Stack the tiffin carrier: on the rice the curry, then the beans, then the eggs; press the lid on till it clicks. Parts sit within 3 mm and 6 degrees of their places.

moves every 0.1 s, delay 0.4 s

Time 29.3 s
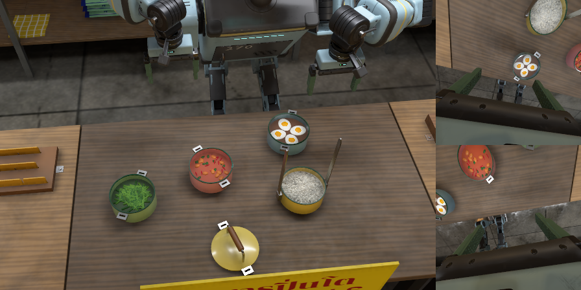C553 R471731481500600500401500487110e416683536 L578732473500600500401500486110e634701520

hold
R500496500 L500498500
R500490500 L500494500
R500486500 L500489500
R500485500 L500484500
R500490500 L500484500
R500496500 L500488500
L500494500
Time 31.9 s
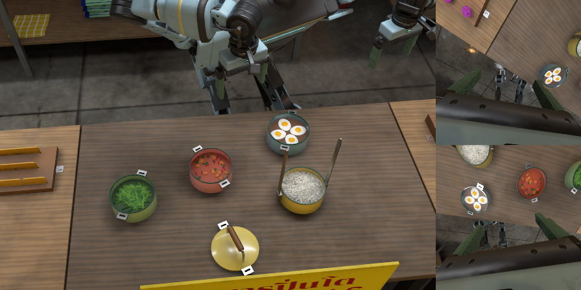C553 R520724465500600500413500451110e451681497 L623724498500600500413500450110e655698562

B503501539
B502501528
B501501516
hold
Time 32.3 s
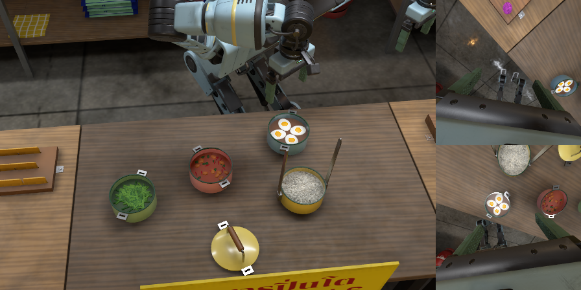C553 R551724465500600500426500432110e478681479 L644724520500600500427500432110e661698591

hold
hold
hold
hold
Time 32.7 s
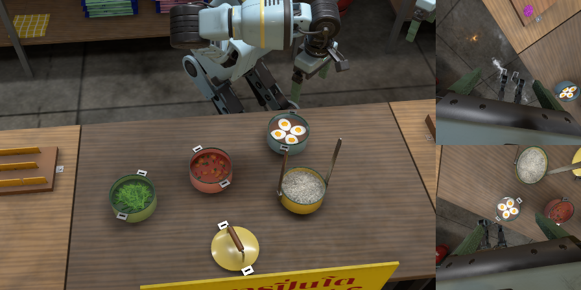C553 R561724466500600500431500427110e485681476 L649724527500600500432500427110e661698598

R494500498500500500492
R486500494500501500469
R474500488500502500500
R463500483500503500461
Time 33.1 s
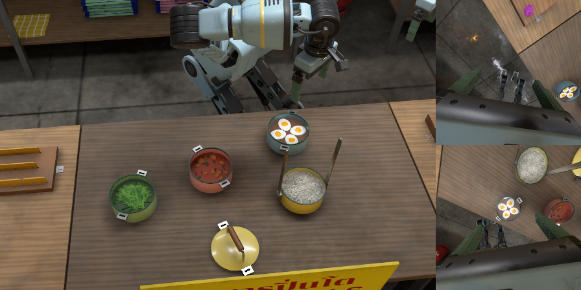C553 R560724466500600500431500427110e485682476 L649724527500600500432500427110e661698598

R456502480500504500500
R452505478500504500470
R451509478499504501500e464529501
R452514479499504501487e465523509
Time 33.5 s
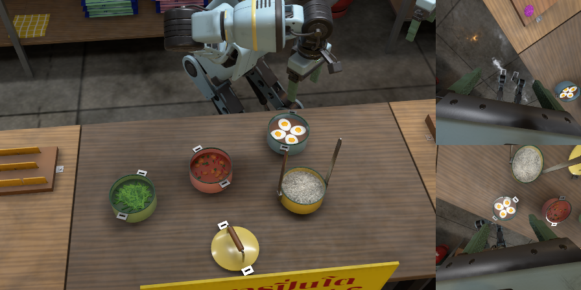C553 R554724463500600500430500428079e479685475 L649724527500600500432500427110e661698598

R454520480500504501500e466523512
R456525480500504500500e469526511
R462528482500504500500e474533505
R467528485500503501500e478529506
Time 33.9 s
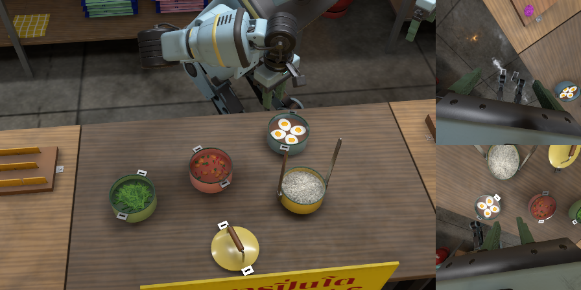C553 R534727454501600500426501433035e463697474 L649724527500600500432500427110e661698598

R469530486500503501500e480516515
R468531486499504501500e480500526
R466533486499504501500e482495528
R465535485500504500500e485498525
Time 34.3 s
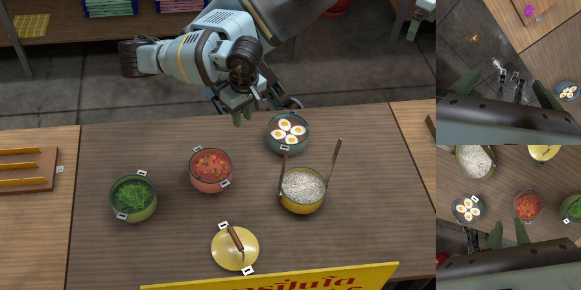C553 R515737446501600500422501437026e449710478 L649724527500600500432500427110e661698598

R465535484500504500500
R467533485500504500500
R472528487
R481519491500502501500
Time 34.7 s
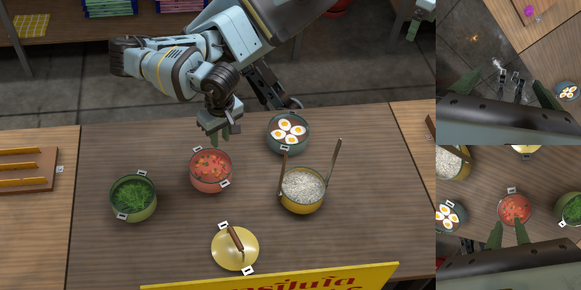C553 R501751441500600500419500441026e441713487 L649724527500600500432500427110e661698598

R489510495
R496504499
R499501500
hold
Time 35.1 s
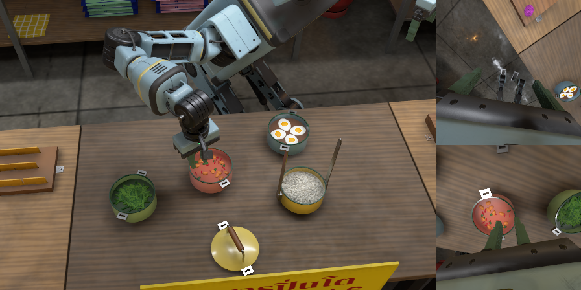C553 R485766434500600500416501445026e437714494 L649724527500600500432500427110e661698598

hold
hold
R501505501
R501511502
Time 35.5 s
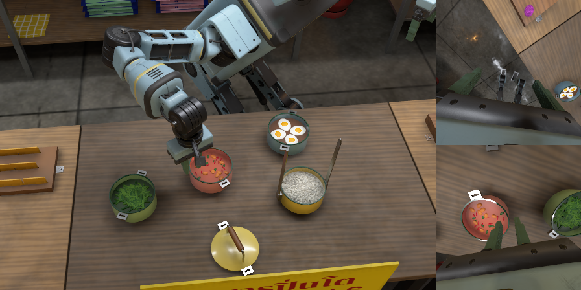C553 R483768433500600500416500446026e437714495 L649724527500600500432500427110e661698598

R500519502500500499500
R500524502
R500521501
R500513500
R500507500
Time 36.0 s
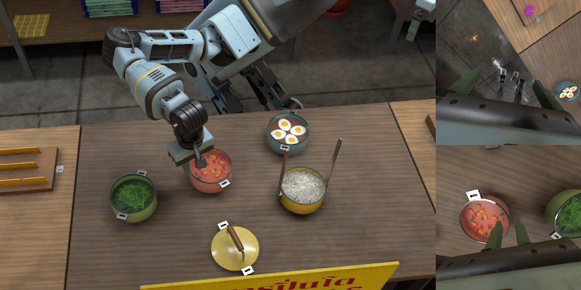C553 R484772434500600500416500446026e436714495 L649724527500600500432500427110e661698598

hold
hold
R501499500500500500474
hold
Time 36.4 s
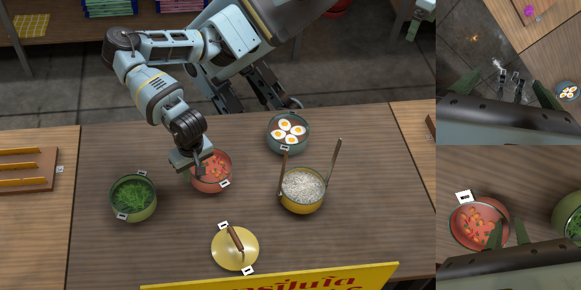C553 R484779434500600500416500446026e436715495 L649724527500600500432500427110e661698598

R500500500
hold
hold
hold
hold
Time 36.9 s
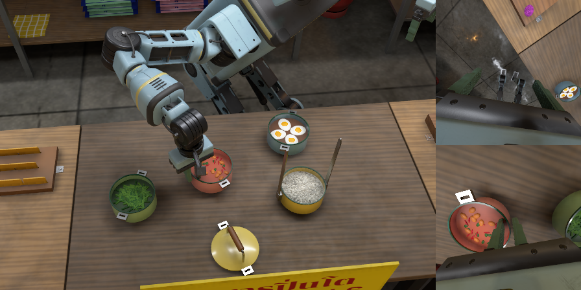C553 R484780434500600500416500446012e436715495 L649724527500600500432500427110e661698598

hold
R500495500500502500500
R500487500500505500500
R500473500500510499500
R500461501500514499500e500495503
R502456503500516499500
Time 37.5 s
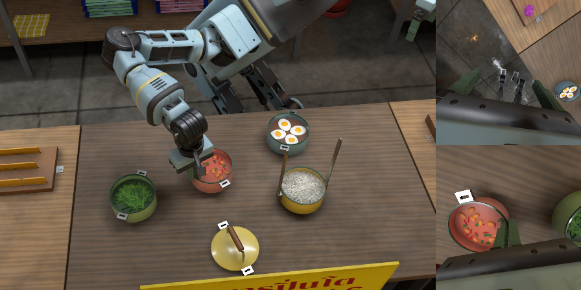C553 R484779434500600500415500447004e436715495 L649724527500600500432500427110e661698598

R504455504501518499500
R506457505501518500500
R509459507500518500500
R510461509500519499500
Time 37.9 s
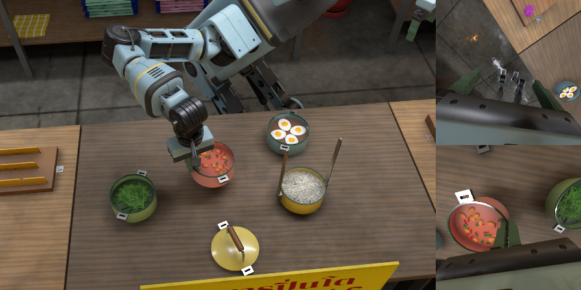C553 R484767434500600499408500461004e436713496 L649724527500600500432500427110e661698598

R510462509500519499500
R512462509500518499500
R513462510500518499500
R513464510500518499500
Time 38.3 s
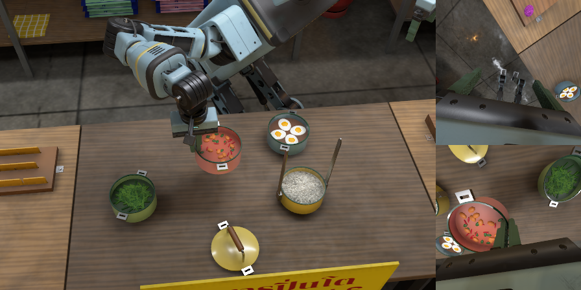C553 R487746437500600500400500492004e440705497 L649724527500600500432500427110e661698598

R514465509500518499500
R517469507500518499500
R522475505500518499500
R526480503500519499500e518485495
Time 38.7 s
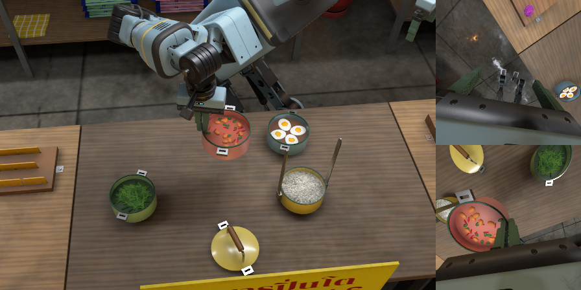C553 R493730441500600500402500520004e445695499 L649724527500600500432500427110e661698598

R530484502500519499500e518489491
R534490500500518499500e519490487
R538494498500518499500e520493482
R541498497500518499500e520498477
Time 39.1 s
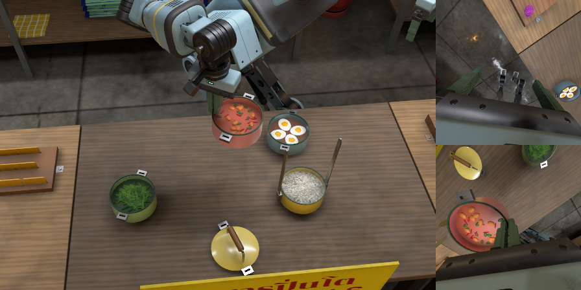C553 R502718443499600500412500547004e453686499 L649724527500600500432500427110e661698598

R543500497499518499500e524496479
R544500497499519499500e526496480
R544499497500519499500e527498478
R543500496500518499500e529499479
